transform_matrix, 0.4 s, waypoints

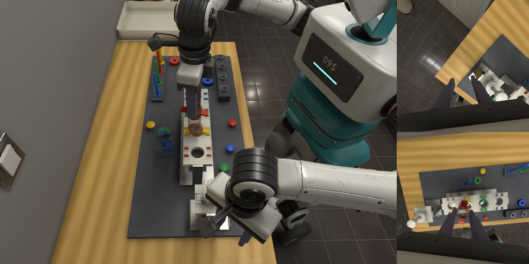R 522 -42 270, -1 -1 -100, -55 -83 1, 37. L 548 268 195, 0 0 -100, 47 -88 0, 50. Base. Camera 691 401 777, -23 -57 -79, -93 36 2
right matrix: 0.832 -0.555 -0.008 0.522 -0.555 -0.832 -0.005 -0.042 -0.003 0.009 -1.000 0.270; gripper: 0.037
left matrix: 0.883 0.470 -0.003 0.548 0.470 -0.883 0.000 0.268 -0.002 -0.001 -1.000 0.195; gripper: 0.050
base: 0.000 0.000 0.000

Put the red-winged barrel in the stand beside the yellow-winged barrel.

right matrix: 0.938 -0.346 0.003 0.532 -0.346 -0.938 0.000 0.012 0.002 -0.001 -1.000 0.238; gripper: 0.032
left matrix: 0.883 0.470 -0.003 0.548 0.470 -0.883 -0.001 0.268 -0.003 -0.001 -1.000 0.195
base: -0.001 0.000 0.000
